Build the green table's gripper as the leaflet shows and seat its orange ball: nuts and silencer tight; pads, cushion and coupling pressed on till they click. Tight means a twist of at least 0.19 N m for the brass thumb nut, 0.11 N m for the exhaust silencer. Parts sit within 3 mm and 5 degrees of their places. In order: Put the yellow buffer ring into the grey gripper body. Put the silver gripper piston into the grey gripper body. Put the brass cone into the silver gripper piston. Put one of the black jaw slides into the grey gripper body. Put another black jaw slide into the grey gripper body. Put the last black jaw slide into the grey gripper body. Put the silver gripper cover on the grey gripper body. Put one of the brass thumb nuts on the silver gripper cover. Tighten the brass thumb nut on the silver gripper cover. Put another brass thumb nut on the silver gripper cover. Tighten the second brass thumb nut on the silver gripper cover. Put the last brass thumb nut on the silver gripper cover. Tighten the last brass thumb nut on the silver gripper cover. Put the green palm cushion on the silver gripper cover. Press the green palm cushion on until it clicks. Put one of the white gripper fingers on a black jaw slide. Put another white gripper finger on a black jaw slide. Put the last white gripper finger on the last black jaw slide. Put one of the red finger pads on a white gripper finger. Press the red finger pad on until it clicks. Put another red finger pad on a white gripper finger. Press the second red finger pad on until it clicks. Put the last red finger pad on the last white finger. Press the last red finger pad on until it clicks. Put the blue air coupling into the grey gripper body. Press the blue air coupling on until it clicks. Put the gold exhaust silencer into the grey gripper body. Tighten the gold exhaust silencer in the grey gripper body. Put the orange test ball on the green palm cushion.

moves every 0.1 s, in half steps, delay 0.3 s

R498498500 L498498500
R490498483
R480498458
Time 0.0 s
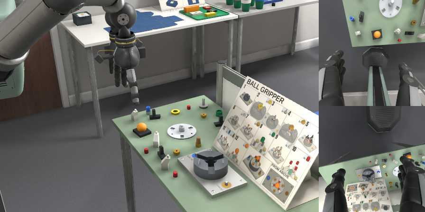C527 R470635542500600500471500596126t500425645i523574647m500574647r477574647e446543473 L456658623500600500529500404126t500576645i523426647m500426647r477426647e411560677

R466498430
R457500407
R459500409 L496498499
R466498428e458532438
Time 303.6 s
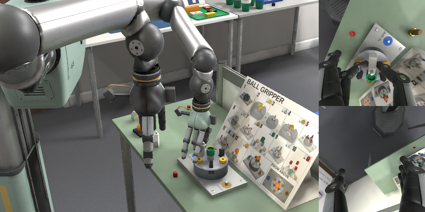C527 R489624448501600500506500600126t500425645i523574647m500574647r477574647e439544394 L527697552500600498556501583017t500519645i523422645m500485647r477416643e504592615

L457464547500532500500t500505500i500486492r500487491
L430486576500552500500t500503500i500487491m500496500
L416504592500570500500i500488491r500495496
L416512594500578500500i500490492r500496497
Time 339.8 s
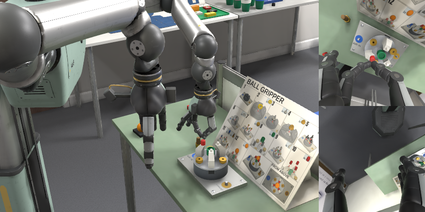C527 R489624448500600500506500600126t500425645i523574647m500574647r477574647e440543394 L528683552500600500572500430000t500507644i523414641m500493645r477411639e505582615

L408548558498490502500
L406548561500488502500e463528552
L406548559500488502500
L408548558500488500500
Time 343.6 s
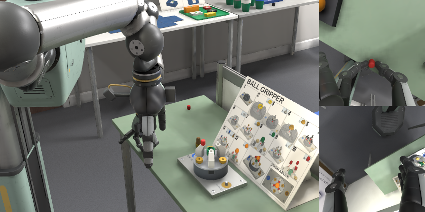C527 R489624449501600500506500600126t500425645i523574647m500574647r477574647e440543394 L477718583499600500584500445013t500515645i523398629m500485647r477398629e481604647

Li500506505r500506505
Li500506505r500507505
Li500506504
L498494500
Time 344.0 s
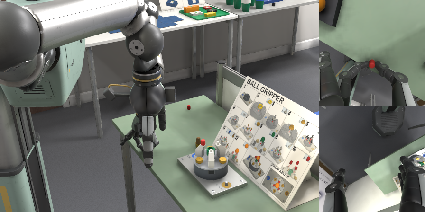C527 R489624449501600500506500600126t500425645i523574647m500574647r477574647e440543394 L477718583499600500584500445010t500515644i523404635m500487646r477404635e481604647

L498470500i500503502r500504503
L504444498i500504503r500505503
L524424481r500503502
L548416463i500501501
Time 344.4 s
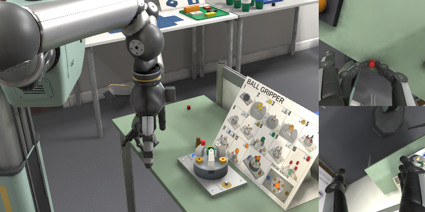C527 R489624449500600500506500600126t500425645i523574647m500574647r477574647e440543394 L477717583499600500584501445010t500515645i523411640m500487646r477411640e481604647

L572424444i500498499r500501500e559454449
L587442432r500501500e565458432
L593450427
L593450427500502498500r500503501
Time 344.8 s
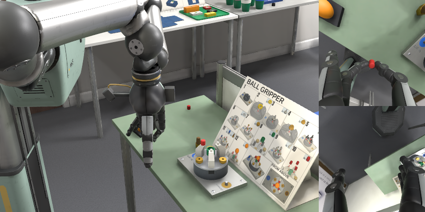C527 R488623449501600500506500600126t500425645i523574647m500574647r477574647e440543394 L485700578500600499584500445010t500514645i523413642m500487646r477414642e485596645

L591450428
L593450427r500505502e542462423
L593452427r500505502e539448415
L593456427500502498500e532452410
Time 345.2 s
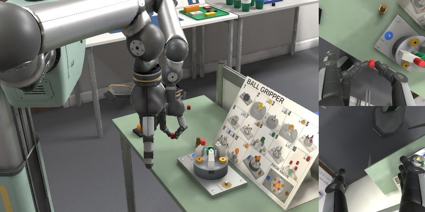C527 R489624448500600500506500600126t500425645i523574647m500574647r477574647e440543394 L506689562500600500583500444010t500514645i523411640m500487646r477417643e497588631

L585478434
L572504444
L541528469
L511542493
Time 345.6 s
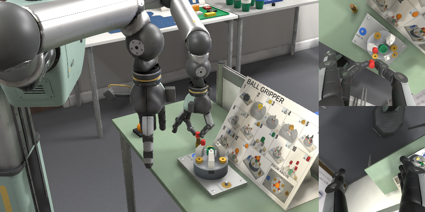C527 R489624448501600500506500600126t500425645i523574647m500574647r477574647e440543394 L526680545500600500583500444010t500514645i523411640m500487646r477422645e506579612

L498530504
hold
L496500502
hold
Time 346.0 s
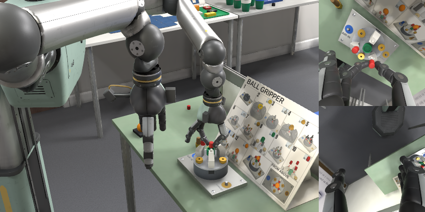C527 R489624448500600500506500600126t500425645i523574647m500574647r477574647e440543394 L534686539500600500583500444010t500515645i523411640m500487646r477422645e509582602

hold
hold
hold
hold
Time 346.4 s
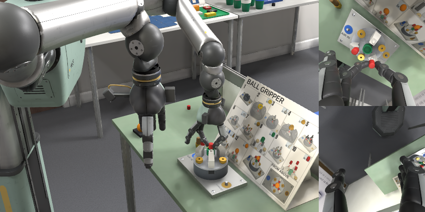C527 R488624448501600500506500600126t500425645i523574647m500574647r477574647e439543394 L534687539501600500583499444010t500515645i523411640m500487646r477422645e509583602

L498498504
L498498504
hold
hold
hold
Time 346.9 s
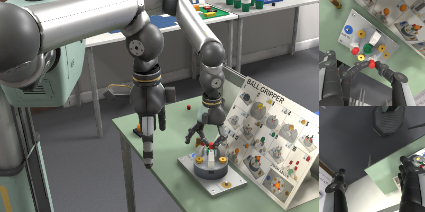C527 R489624448501600500506500600126t500425645i523574647m500574647r477574647e439543394 L534687540501600500583499444011t500515645i523411640m500487646r477422645e509583602

L496500502
L496502502502500500500
L496504502
L498504502
L498504502
hold
L498502502
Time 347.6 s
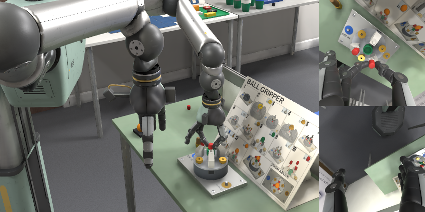C527 R489624448501600500506500600126t500425645i523574647m500574647r477574647e439543394 L534687540501600501583500444011t500515645i523411640m500487646r477422645e509583601

L498504502
L498508502
L498498502
hold
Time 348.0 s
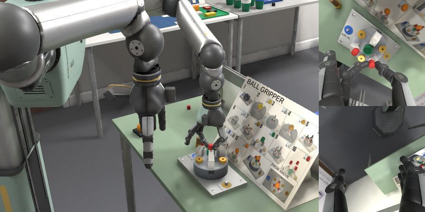C527 R489624448501600500506500600126t500425645i523574647m500574647r477574647e439543394 L534688540501600501583500444011t500515645i523411640m500487646r477422645e509584601

hold
hold
hold
hold
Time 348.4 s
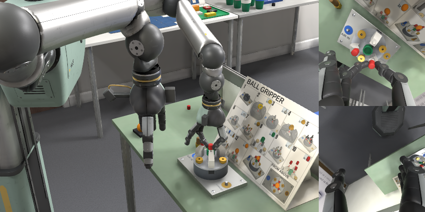C527 R489624448501600500506500600126t500425645i523574647m500574647r477574647e440543394 L534688540501600501583500444010t500515645i523411640m500487646r477422645e509584601

hold
L498496502
hold
L498496500500500498500
L498498500
L498500502
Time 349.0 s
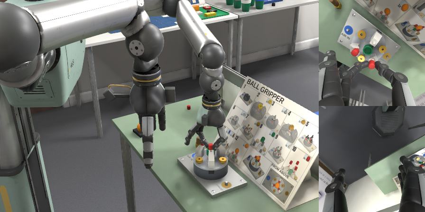C527 R489624448501600500506500600126t500425645i523574647m500574647r477574647e439543394 L534688540501600501583500444010t500515645i523411640m500487646r477422645e509584601

L498502502
L498502502
L498502502
L498502502
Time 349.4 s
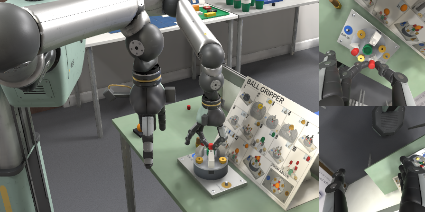C527 R489624448501600500506500600126t500425645i523574647m500574647r477574647e439543394 L534688540502600501583499444010t500515645i523411640m500487646r477422645e509583601

L498504502
L498506502
L498506502
L498504502
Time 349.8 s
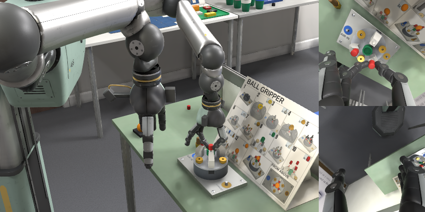C527 R489624448501600500506500600126t500425645i523574647m500574647r477574647e439543394 L534689540502600501583499444010t500515645i523411640m500487646r477422645e509584601

L498504502
L498504502
hold
L498504502
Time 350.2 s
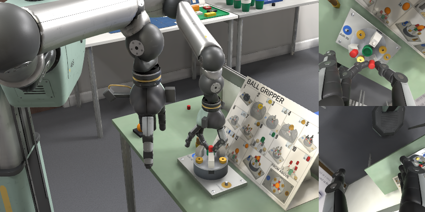C527 R489624448501600500506500600126t500425645i523574647m500574647r477574647e439543394 L534690540502600501583499444010t500515645i523411640m500487646r477422645e509585601

hold
L498498502
hold
hold
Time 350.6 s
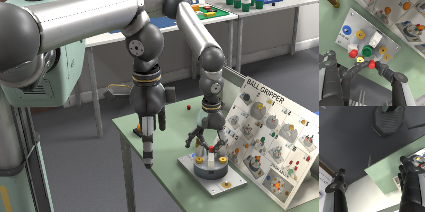C527 R488624448501600500506500600126t500425645i523574647m500574647r477574647e439543394 L534691540502600501583499444010t500515645i523411640m500487646r477422645e509585601

hold
hold
Lt500490496m500512496
Lt500493497m500509497
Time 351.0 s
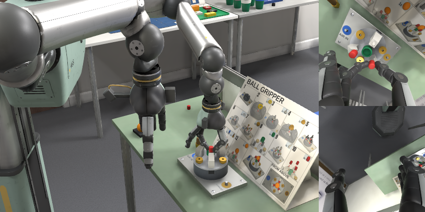C527 R489624448500600500506500600126t500425645i523574647m500574647r477574647e440543394 L534691540502600501583499444010t500515645i523411640m500487646r477422645e509585601

Lt500498499m500503499
Lt500501500m500500499
Lt500501500
Lt500501500m500499500
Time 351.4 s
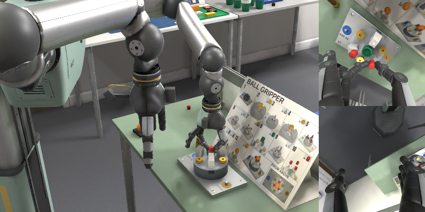C527 R488624448501600500506500600126t500425645i523574647m500574647r477574647e439543394 L534691540502600501583499444011t500514645i523411640m500486646r477422645e509585601

L496498500t500501500
Lt500503500m500498500
L498498502t500503500m500498500
Li500499499r500498499
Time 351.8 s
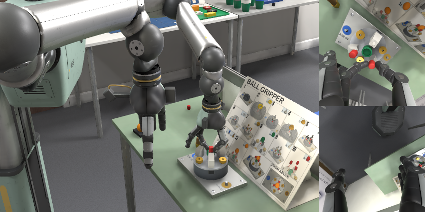C527 R489624448501600500506500600126t500425645i523574647m500574647r477574647e439543394 L534691540502600501583499444014t500516645i523411640m500485646r477422645e509585601

Li500493495r500488494
L498494502t500501500i500492494r500486492
L494476503498500502500i500492494m500499501r500486492
L492464501i500493494r500488492
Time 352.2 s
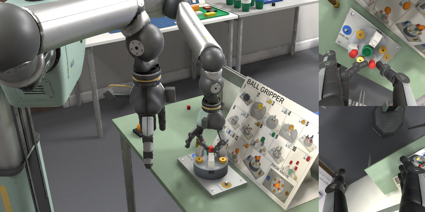C527 R489624448501600500506500600126t500425645i523574647m500574647r477574647e439543394 L534691540502600501583499444018t500519645i523411640m500483646r477422645e509585601

L494474501i500493494r500490493
Li500496497r500492494
L498498502i500496496
hold
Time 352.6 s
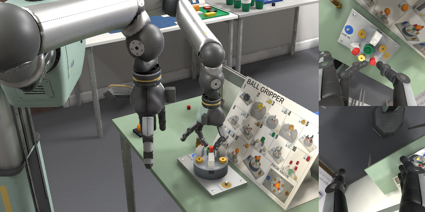C527 R489624448500600500506500600126t500425645i523574647m500574647r477574647e439543394 L533686540501600500583499444020t500520645i523403634m500482647r477405636e509583602

Lt500498500i500498498m500503500r500499499
Lt500495500m500506500
Lt500495500
Lt500495500m500506500
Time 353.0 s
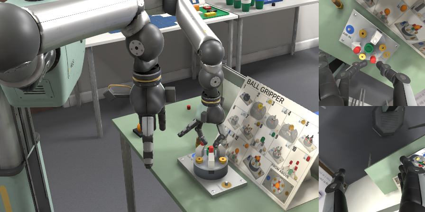C527 R489624448501600500506500600126t500425645i523574647m500574647r477574647e439543394 L533685540500600500583500444021t500520645i523399630m500482647r477399630e508582602

Lt500495500m500506500
Lt500495500m500506500
Lt500495500m500506500
L498502502t500495500m500505500
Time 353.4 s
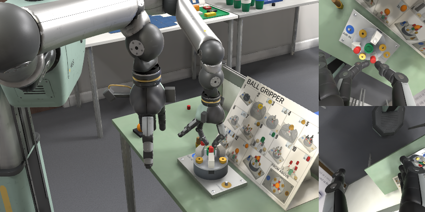C527 R488624448501600500506500600126t500425645i523574647m500574647r477574647e439543394 L533685540500600500583500444010t500515645i523397629m500487647r477399631e508582602

L498508502t500495500
L500512502t500497499m500505498
L500514502t500494497i500504503m500511495r500501500
L498516504t500493497i500506505m500513494r500503502
